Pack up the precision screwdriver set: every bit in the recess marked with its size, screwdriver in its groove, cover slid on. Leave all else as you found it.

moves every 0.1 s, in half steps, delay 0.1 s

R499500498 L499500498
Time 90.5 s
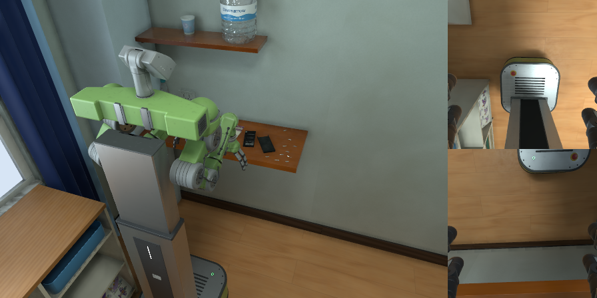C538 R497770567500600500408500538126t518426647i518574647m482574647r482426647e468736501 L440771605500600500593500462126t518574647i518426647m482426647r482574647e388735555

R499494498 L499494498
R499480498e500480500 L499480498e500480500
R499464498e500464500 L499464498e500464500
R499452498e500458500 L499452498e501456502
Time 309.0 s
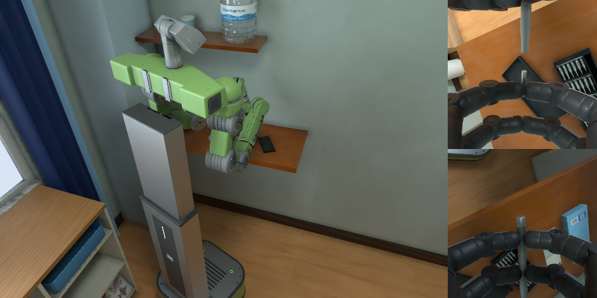C538 R513761611466589530432455558001t518491629i518508630m482509629r482492630e503735528 L532760631534589470433545558000t518508630i518494630m482494629r482506630e453725603

L496488505502500499500
hold
hold
L499498498
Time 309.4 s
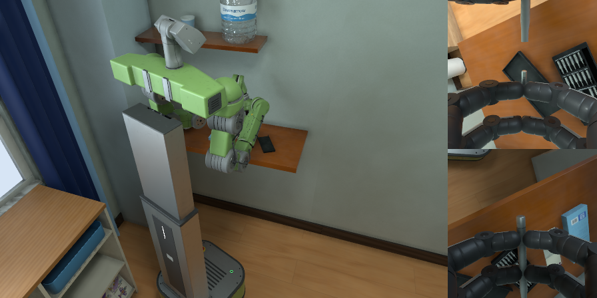C538 R513761611466589530432455558001t518491629i518508630m482509629r482492630e503735528 L532757633534589471433545558000t518508630i518494630m482494629r482506630e454724604

R508498490 L499506506501498502500
R520498475497502499500 L496518517506494506500
R537496457495504496500e500484481 L493536533516482514500
R553494438492506495500 L491556549527466523500
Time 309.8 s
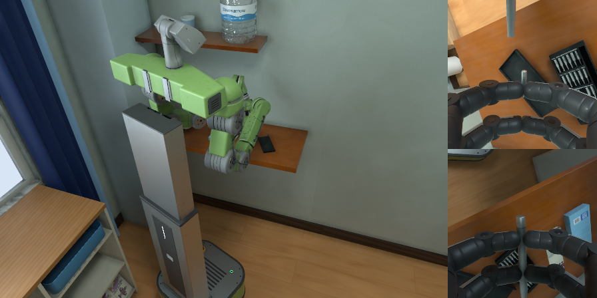C538 R514761609466589530432455558001t518491629i518508630m482509629r482492630e503735527 L532758635534590472432544558000t518508630i518494630m482494629r482506630e454724605

R561494439492506495500 L491568556535456525500t500497499i500506498m500505498r500495498
R566496458491506494500 L490574559541454523500t500496498i500506497r500494497
R570496476491506494500 L490574559544454520500i500507496m500506497
R573498484491504494500 L493576555546454516500t500495497i500508495m500507496r500493496
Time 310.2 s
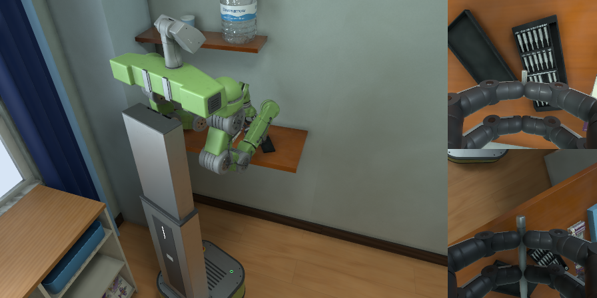C538 R528760597471592526434461564001t518491629i518508630m482509629r482492630e503730523 L530774648520598503410517541000t518508630i518494631m482494630r482506630e456728602

R572496482491504494500 L496566541538462511500
R568494473492506495500 L496548519525478505500
R562494463494506494500e517472501 L498526504513490501500
R555494453493506493500e510470493
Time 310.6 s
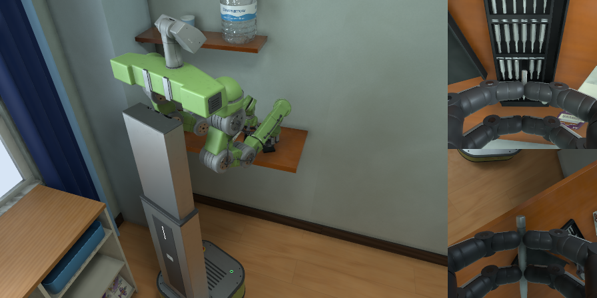C538 R545759593474594522435467569001t518491629i518508630m482509629r482492630e509725527 L529788658506595532402500518000t518508630i518494631m482494630r482506630e458732599

R551494446493506493500e509474492 L496498498t500496498i500506497m500505498r500495498
R551496446493506493500 L496498498502500499500t500498499i500504498m500503499r500497499
R549496447491506494500
R550496444491506494500
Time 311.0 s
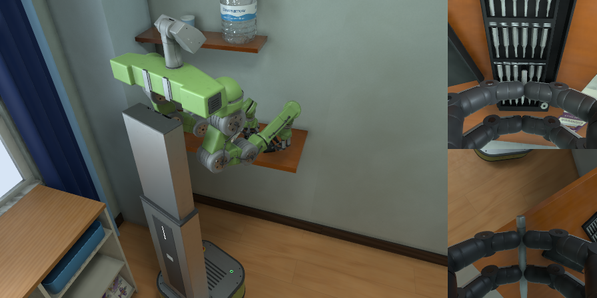C538 R557758581479596518437473573001t518491629i518508630m482509629r482492630e511720525 L528789658506594534401500517000t518508630i518494631m482494630r482506630e458732598

R549496442493506493500i500482488r500519486
R545496440493506493500
R542494440493506493500
R541494438491506494500
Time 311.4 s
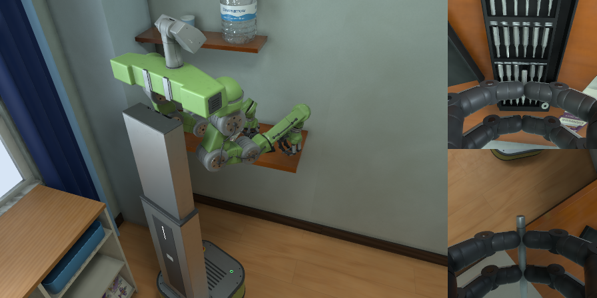C538 R569758569484598514440479577001t518491629i518508630m482509629r482492630e514717522 L529789658506594534401500517000t518508631i518494631m482494630r482506630e458733598

R538494437492506495500
R538496437494506494500
R537496436493506493500
R536496434493506493500e512508490 Le501498502
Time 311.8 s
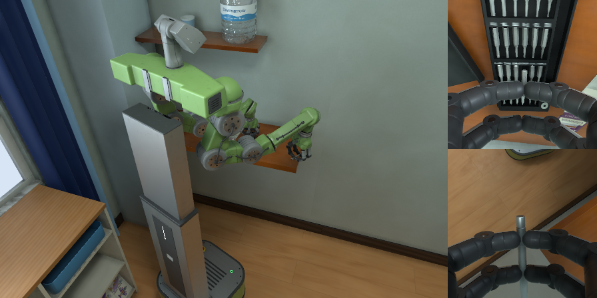C538 R577757556488599510442485580001t518491629i518508630m482509629r482492630e516714520 L528789658506594534401500517000t518508631i518494631m482494630r482506630e458733598

R533494433493506493500e512510490
R530494433493506493500
R529494431493508493500
R527496430493506493500
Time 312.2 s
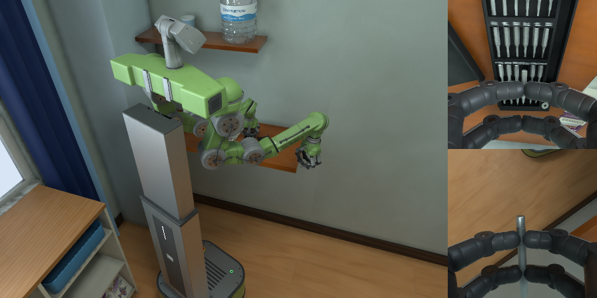C538 R586756540494600506446492584001t518491629i518508630m482509629r482492630e518715517 L529789658506594534401500517000t518508631i518494631m482494630r482506630e458732598

R525494432494506494500
R524494434494506494500
R517494446494504494500
R509496463
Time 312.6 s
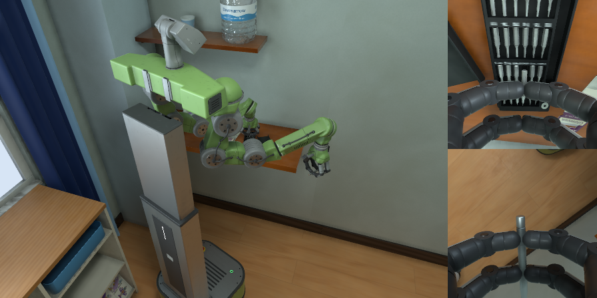C538 R593756524498600502450497587001t518491629i518508630m482509629r482492630e520715514 L529789658506594534401500517000t518508631i518494631m482494630r482506630e458732598

R504496481498502497500
R498498494
hold
hold
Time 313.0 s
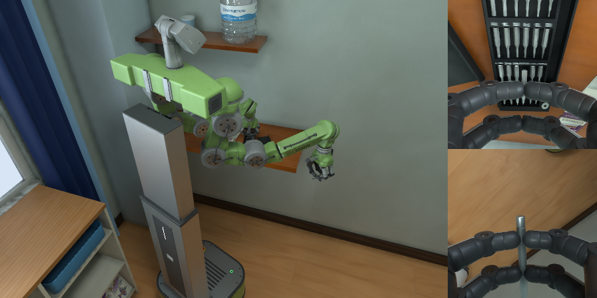C538 R595755519500600500451500587001t518491629i518508630m482509629r482492630e521715513 L529789658506594534401500517000t518508631i518494631m482494630r482506630e458732598

R497498499
hold
hold
R496496500 L496498500
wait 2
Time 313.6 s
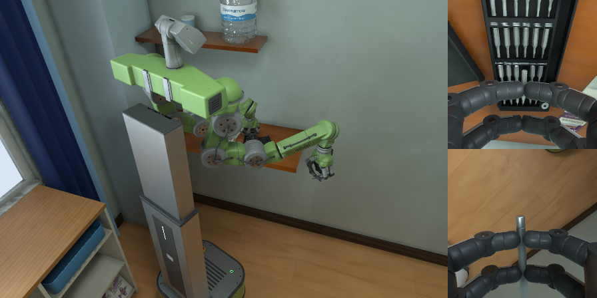C538 R595755519500600500451500587001t518491629i518508630m482509629r482492630e521715513 L528789658506594534401500517000t518508631i518494631m482494630r482506630e458732598

hold
L497506502
L498512504
L497510502499498498500
